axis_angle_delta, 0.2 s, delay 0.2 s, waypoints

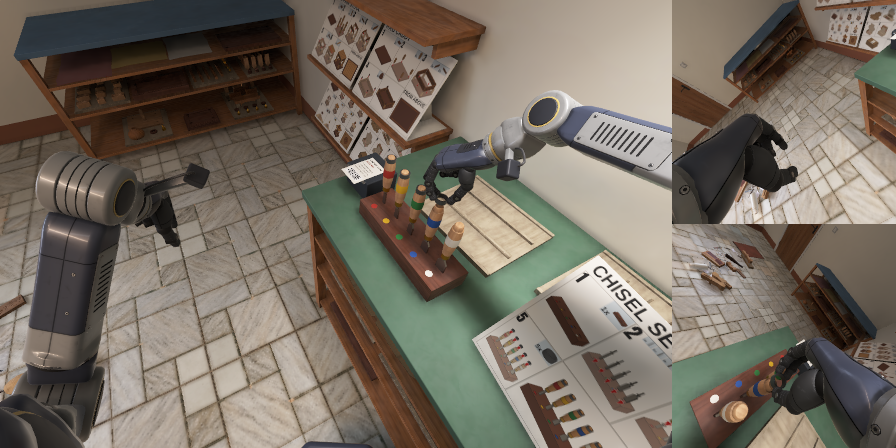R 596 -197 247, 0 0 -100, 51 86 0, 18, tips 15 30 124, 24 63 125, 6 62 125, -10 43 56, -22 42 51. L 460 309 272, 0 0 -100, -91 -42 0, 17, tips 15 -25 125, 15 -69 126, 6 -43 74, -10 -41 66, -21 -39 59. Base. Camera 112 3 715, 65 3 -76, 4 -100 0

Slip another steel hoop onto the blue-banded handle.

right position: 0.0 -0.2 -0.5; gripper: 0.3; thumb: 0.1 1.0 -0.2; index: -0.2 -0.5 -0.2; middle: 0.0 -0.4 -0.2; ring: 0.1 0.0 0.0; little: 0.1 -0.1 0.1
left position: 0.0 0.0 0.0; thumb: 0.0 0.1 0.0; index: 0.0 0.0 0.0; middle: 0.0 0.0 0.0; ring: 0.0 0.0 -0.1; little: 0.0 0.0 0.0
base: 0.0 0.0 0.0
